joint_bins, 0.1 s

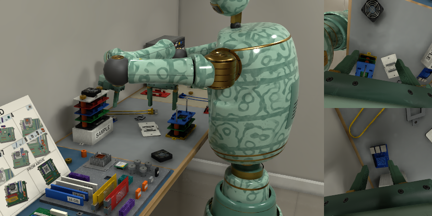R joints 80 2 -63 51 87 -109 -9, 641 -54 92, 16 0 -99, -99 7 -15, 47. L joints 99 30 -88 133 127 -112 50, 331 86 171, 2 0 -100, 100 1 2, 88. Torso joints 292. Base. Camera -225 1466 698, 35 -87 -34, -93 -38 1

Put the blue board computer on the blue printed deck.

128 128 128 129 128 128 129 108 128 128 128 128 128 128 128 205 128 129 131 128
